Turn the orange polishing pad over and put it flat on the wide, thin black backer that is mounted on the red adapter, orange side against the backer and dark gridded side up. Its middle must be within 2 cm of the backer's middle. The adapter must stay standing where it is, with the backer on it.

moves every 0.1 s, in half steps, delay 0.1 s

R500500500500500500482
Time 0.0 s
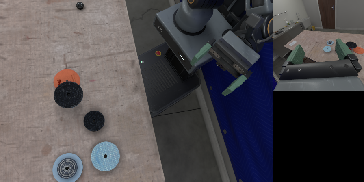C569 R555608298426507433433505574094e584570409

R490502504500502500500
R475508508503506500500
R443518520506514500500
R411528530506522500500
R385538541507526499500
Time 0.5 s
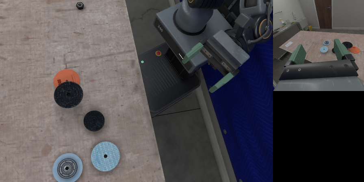C569 R546610300422509438438503579081e584570409

R376544545510528499500
R370552548510526496500
R371558547510522493500
R376564548510520490500
R378566548510520490500
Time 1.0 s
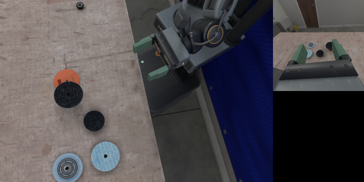C569 R513624312411517458457498590076e584570402

R378572548510518487500
R381576548510516484500
R383578547508514483500
R385582544506512483500
R387586540504510482500
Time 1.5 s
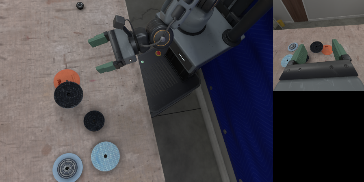C569 R482643325409531473470495595076e573573389

R390590537503508480500
R394594530500504480500
R398600523499502479500
R401604517500500480500
R408606510500498480500
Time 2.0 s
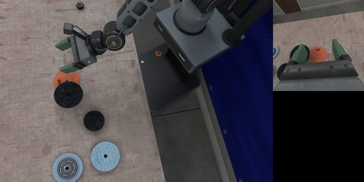C569 R453668333415548478474499597076e549583379

R424596503500500486500
R443582497500500492500
R467560493501500496500
R486538492
R496518490
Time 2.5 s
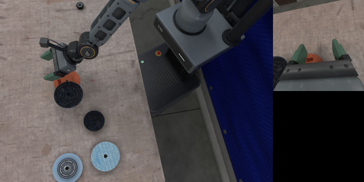C569 R438689333420556478474501597076e531600373

R500508494
hold
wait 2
R499502499
R496506499
R494514497501500499500
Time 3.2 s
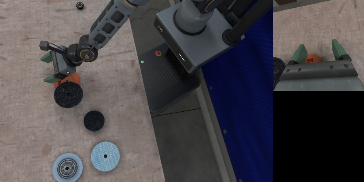C569 R438691332420556478474501597076e530602372

R494522497503498497500
R497528497501498496500
R504526499501498496500
R521518504503496492500
R537508508504492487500
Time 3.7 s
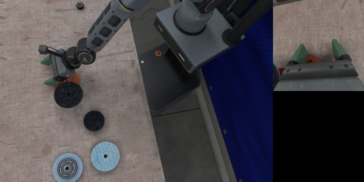C569 R437697332422558478473500596076e527606371

R555506513506490486500
R568508514507490484500
R582508511507492484500
R591508508504494487500
R593508506503498492500
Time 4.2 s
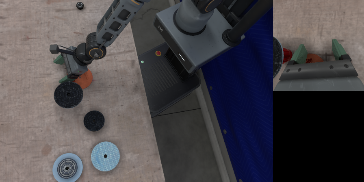C569 R451697334431568475466500594076e533598374

R593508500
R595508496503502497500
R598508493501502499500
R598508490500504500500
R596508489500506500500
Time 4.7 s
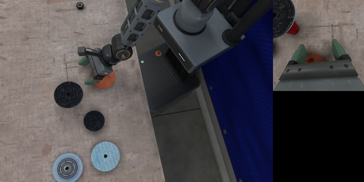C569 R475697334432569475466500594076e544589372

R596508489501508499500
R600508490501510499500
R598508493500510500500
R595508496500510497500
R583510501501512493500
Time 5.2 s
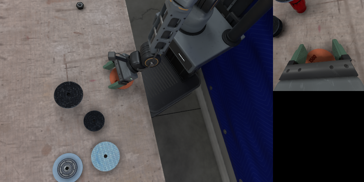C569 R498697331428566480473500596076e555586367

R572510504503512492500
R552510504503508492500
R535510504501504493500
R521510504501502493500
hold
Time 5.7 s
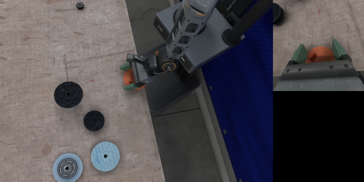C569 R512697331427567486481500598076e563584365

hold
hold
hold
R507502504501500496474
R504494504503500497500
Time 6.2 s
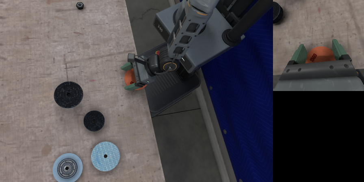C569 R513697331428568486481500598076e564584365

R507472504511496503500
R513454504524492510500
R530454504542486520500
R544464504557482528500
R552474504564480533500
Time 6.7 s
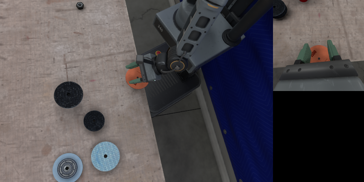C569 R518688332422563496475476594050e569580368

R557482506566478533500
R558490504566478533500
R558500504566478533500
R552508501565478534500
R547516501564478533500
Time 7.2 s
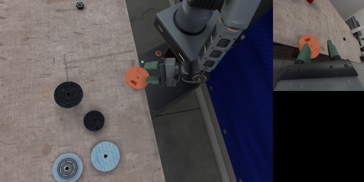C569 R533685333407535508475421556050e580586357

R538524499564480533500
R528532497562480531500
R514546497550484524500
R503552500533490516500
R497540500516494507500
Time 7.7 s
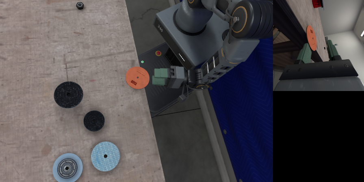C569 R540694333400506502494400504050e590604339

R494524500
R494510500
hold
R500500500500500500500
hold
R500500500500500500460
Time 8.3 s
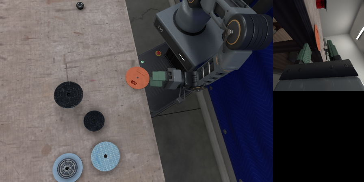C569 R540698333400503500497400500050e589612334

R497502503500500500460
R494504506500500500460
R484506507500500500460
R479506507500500500460
R482504504
R487500501
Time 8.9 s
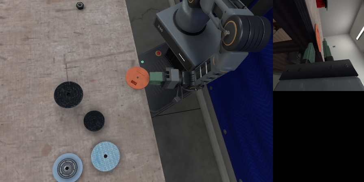C569 R537700334400503500497400500022e587613334

hold
R497500500
hold
hold
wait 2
R500490500
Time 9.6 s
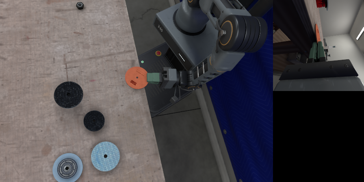C569 R535700334400503500497400500002e585613333

R497478500497500500500
R487452496486500500500
R477432492472502500500
R466428486439504501500
R456436482408504501500
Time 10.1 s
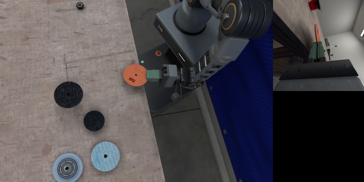C569 R532689333400504501496401516002e583604339

R446450477394502501500
R442458476391502501500
R438464475391504501500
R434470473391504501500
R431476470391504501500
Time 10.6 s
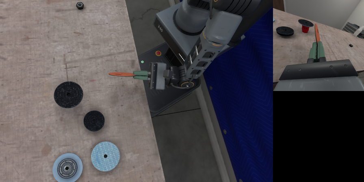C569 R517676326400504501499458591002e573593349

R426480469391502501500
R426484469391502501500
R426490469390502500500
R428496467391504501500
R429500469390504500500
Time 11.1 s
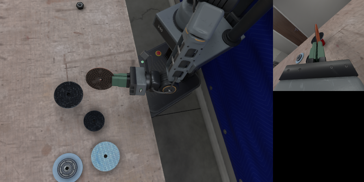C569 R497672318400503501502554584002e563594352

R431506470390502500500
R435510472394502501500
R438518472414502501500
R439524473438500500500
R456522482465500499500
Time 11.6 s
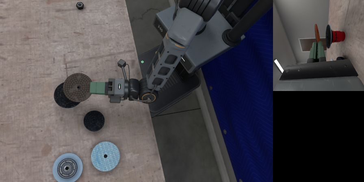C569 R479675311400503501503599510002e554600350

R477516489
R494510494
hold
R500502500
hold
hold
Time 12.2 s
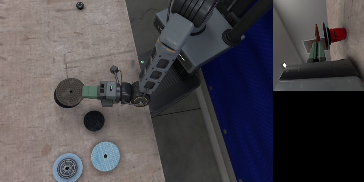C569 R474677309400504501504600500002e550605348

R500504500
R501510499
R500520497500500503500
R499524496
R499522499
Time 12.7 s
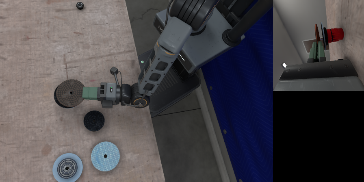C569 R474680308400503501503600500002e549607347

R500514500
R500506500
R500502500
hold
hold
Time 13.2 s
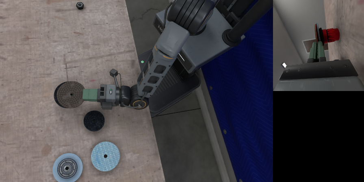C569 R474683308400503501503600500002e548610346

R500500500500500500534
hold
hold
hold
hold
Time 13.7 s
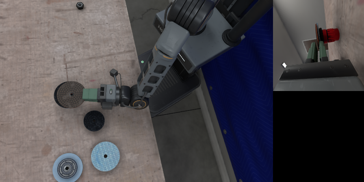C569 R474683308400503501503600500014e548610346

hold
hold
hold
R503500500
R511500500
R525496500
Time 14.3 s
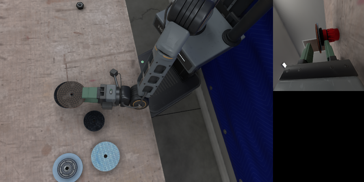C569 R474683308400503501503600500036e548610346

R542490500
R554480500
R554468500
R545464500
R528470500
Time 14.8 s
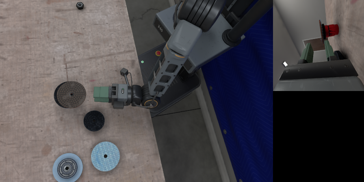C569 R485679308400503501503600500036e555604346

R511480500
R503490500
hold
hold
hold
